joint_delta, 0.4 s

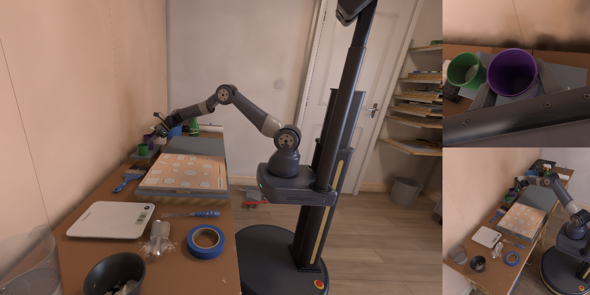R joints 26 68 44 57 45 -83, 783 -208 100, 72 31 -63, 40 -92 1, 54. Torso joints 433. Base. Camera 410 901 484, -4 -94 -34, -100 2 7

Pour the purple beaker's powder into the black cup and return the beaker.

R500502499502499499511 B500500500
